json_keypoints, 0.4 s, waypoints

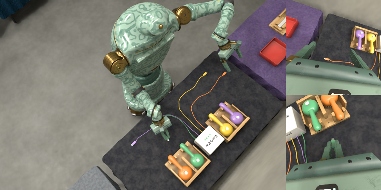R 571 -246 68, 64 -7 -77, -13 -99 -1, 12. L 501 332 199, 69 13 -71, 18 -98 -1, 110. Base. Camera 757 -466 1518, -31 18 -93, 62 78 -6
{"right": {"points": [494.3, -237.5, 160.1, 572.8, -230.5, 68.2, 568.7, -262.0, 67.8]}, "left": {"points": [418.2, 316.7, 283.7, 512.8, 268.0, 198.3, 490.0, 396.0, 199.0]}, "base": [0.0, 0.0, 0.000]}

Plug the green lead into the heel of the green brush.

{"right": {"points": [522.3, -221.2, 145.7, 598.0, -202.4, 54.0, 599.9, -222.3, 53.7]}, "left": {"points": [418.3, 316.5, 283.6, 513.0, 267.8, 198.2, 490.2, 395.8, 198.9]}}
